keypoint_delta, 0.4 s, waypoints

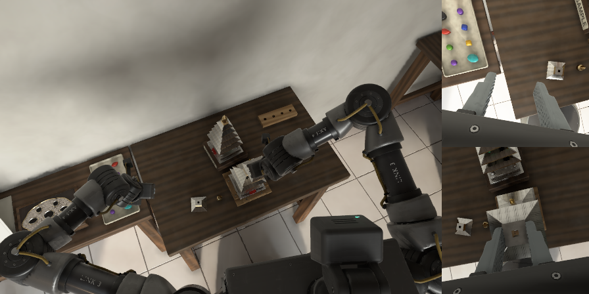R 112 1030 479, -18 90 40, 92 0 40, 29. L -279 1043 396, 1 94 35, 100 0 -4, 52. Base. Camera 2095, -1 88 47, 100 2 0

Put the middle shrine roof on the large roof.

R479509548526500511473500488 L500500500 B500500500
